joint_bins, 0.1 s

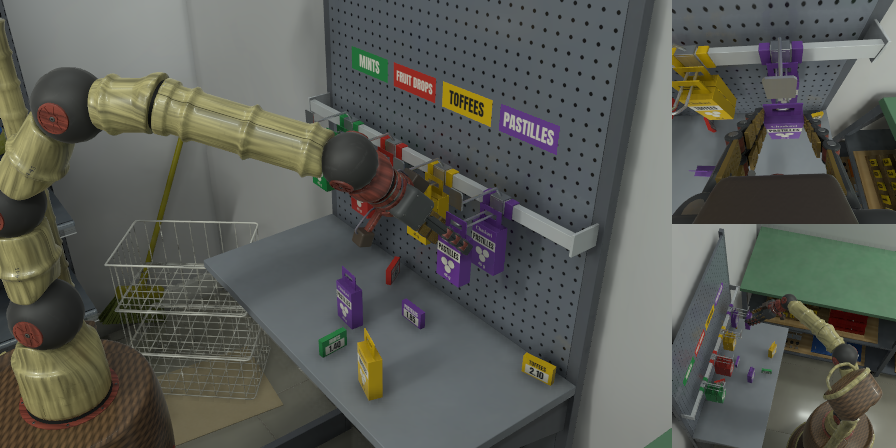R joints 9 -2 33 74 42 48 -66, 739 31 295, 57 41 -71, 58 -81 0, 57. Torso joints 16. Base. Camera 604 -994 924, -4 86 -51, 100 3 -4

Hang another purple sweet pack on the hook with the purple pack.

127 130 128 126 128 127 129 106 128 128 128 128
